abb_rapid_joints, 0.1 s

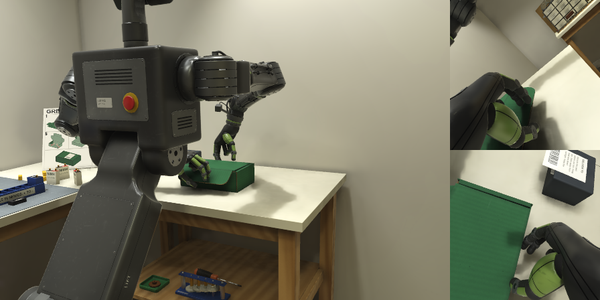R joints 90 4 -113 55 -59 65 150, 507 7 875, -28 -34 -89, 18 90 -40, 50, tips 15 15 124, 23 80 125, 6 80 125, -10 40 66, -21 39 59. L joints 47 54 -94 123 -107 1 146, 303 5 847, 20 -55 -81, -9 81 -58, 35, tips 17 -22 124, 23 -70 125, 6 -75 125, -10 -40 64, -21 -39 58. Torso joints 425. Base. Camera -774 -676 1184, 87 47 -18, 47 -88 -3
T_ROB_R: MoveAbsJ [90.3,4.1,-112.5,55.2,-59.5,65.5,150.0], vmax, fine, tool0;
T_ROB_R: g_MoveTo 50.1;
T_ROB_R: Set_thumb [15.2,14.7,124.2];
T_ROB_R: Set_index [22.8,80.0,125.3];
T_ROB_R: Set_middle [5.8,79.6,125.2];
T_ROB_R: Set_ring [-9.8,39.7,65.7];
T_ROB_R: Set_little [-21.0,39.1,59.3];
T_ROB_L: MoveAbsJ [47.3,54.0,-93.9,122.8,-106.7,1.1,146.3], vmax, fine, tool0;
T_ROB_L: g_MoveTo 35.4;
T_ROB_L: Set_thumb [17.1,-22.4,123.6];
T_ROB_L: Set_index [23.5,-70.3,124.8];
T_ROB_L: Set_middle [6.2,-75.1,124.8];
T_ROB_L: Set_ring [-9.8,-40.1,63.8];
T_ROB_L: Set_little [-21.1,-39.4,57.7];
Set_torso [424.8];
Set_base [0.0,0.0,0.0];

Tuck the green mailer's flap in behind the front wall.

T_ROB_R: MoveAbsJ [89.0,5.2,-110.5,55.2,-59.2,65.4,142.0], vmax, fine, tool0;
T_ROB_R: g_MoveTo 50.3;
T_ROB_R: Set_thumb [15.1,14.9,124.3];
T_ROB_R: Set_index [23.9,79.2,125.4];
T_ROB_R: Set_middle [5.8,79.9,125.2];
T_ROB_R: Set_ring [-9.9,39.6,65.2];
T_ROB_R: Set_little [-20.7,39.2,59.5];
T_ROB_L: MoveAbsJ [44.2,54.2,-88.8,123.3,-98.9,4.2,138.3], vmax, fine, tool0;
T_ROB_L: g_MoveTo 23.2;
T_ROB_L: Set_thumb [15.7,-29.7,122.6];
T_ROB_L: Set_index [23.0,-68.3,124.3];
T_ROB_L: Set_middle [6.3,-68.6,123.9];
T_ROB_L: Set_ring [-9.8,-40.0,60.9];
T_ROB_L: Set_little [-20.1,-39.3,55.4];
